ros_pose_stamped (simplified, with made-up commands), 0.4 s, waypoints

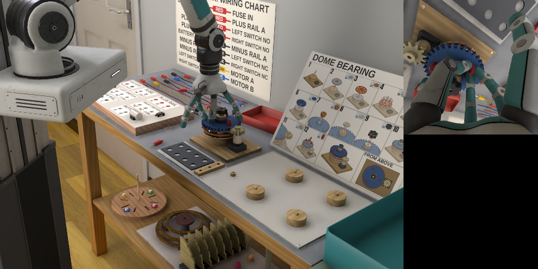R 330 435 81, 0 1 -100, -52 85 1, 7, tips 0 -11 146, 90 -29 144, 7 10 145, -7 9 146, -91 -30 144. Base. Camera 686 -938 682, -24 87 -42, 96 27 0
pose: {position: {x: 0.3303, y: 0.4348, z: 0.0808}, orientation: {x: -0.271, y: 0.963, z: 0.003, w: 0.001}}
gripper: {position: 0.0067}
thumb: {thumb_x: 0.0000, thumb_y: -0.0106, thumb_z: 0.1456}
index: {index_x: 0.0904, index_y: -0.0294, index_z: 0.1441}
middle: {middle_x: 0.0070, middle_y: 0.0098, middle_z: 0.1452}
ring: {ring_x: -0.0071, ring_y: 0.0090, ring_z: 0.1460}
little: {little_x: -0.0914, little_y: -0.0296, little_z: 0.1442}
base: {forward: 0.0000, left: 0.0000, turn_left: 0.000}

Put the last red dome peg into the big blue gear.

pose: {position: {x: 0.3295, y: 0.4341, z: 0.0765}, orientation: {x: -0.271, y: 0.963, z: 0.002, w: 0.000}}
gripper: {position: 0.0000}
thumb: {thumb_x: 0.0000, thumb_y: 0.0069, thumb_z: 0.1338}
index: {index_x: 0.0895, index_y: -0.0288, index_z: 0.1451}
middle: {middle_x: -0.0030, middle_y: -0.0033, middle_z: 0.1352}
ring: {ring_x: 0.0033, ring_y: -0.0054, ring_z: 0.1351}
little: {little_x: -0.0894, little_y: -0.0286, little_z: 0.1452}
